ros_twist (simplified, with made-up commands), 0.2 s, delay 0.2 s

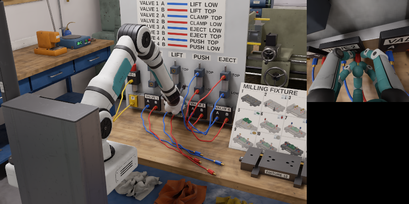R 795 40 70, 71 21 -67, -57 -38 -73, 24, tips 0 -24 147, 23 -7 147, 3 14 146, 12 -17 93, -13 2 146. Base. Camera -719 -664 799, 81 45 -38, 47 -88 -3

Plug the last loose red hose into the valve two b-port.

twist: {linear: {x: -0.019, y: 0.004, z: -0.009}, angular: {x: 0.00, y: 0.00, z: 0.00}}
gripper: {position: 0.008}
thumb: {thumb_x: 0.000, thumb_y: 0.000, thumb_z: 0.000}
index: {index_x: 0.000, index_y: 0.000, index_z: 0.000}
middle: {middle_x: -0.004, middle_y: 0.006, middle_z: 0.002}
ring: {ring_x: 0.000, ring_y: 0.000, ring_z: 0.000}
little: {little_x: -0.007, little_y: 0.005, little_z: 0.002}
cmd_vel: {linear: {x: 0.002, y: 0.000}, angular: {z: 0.00}}
